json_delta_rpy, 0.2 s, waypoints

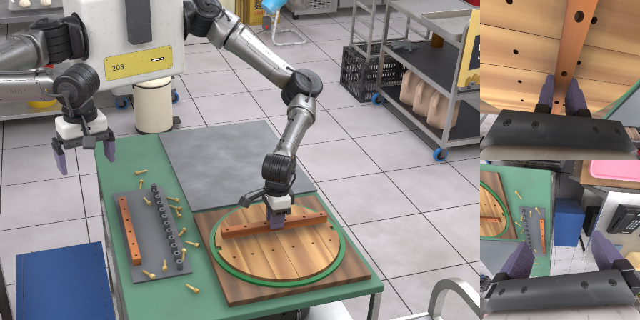R 533 -320 1281, 0 0 -100, 0 -100 0, 94. L 515 199 919, -1 0 -100, -97 26 1, 21. Base. Camera 1705 -666 1982, -73 46 -51, 52 85 1

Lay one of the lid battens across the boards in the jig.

{"right": {"position": {"x": 0.1, "y": 0.0, "z": 0.0}}, "left": {"position": {"x": -5.7, "y": 1.1, "z": -0.5}, "grip": 0.00}, "base": {"forward": 0.2, "left": -0.1, "turn_left": 0.0}}
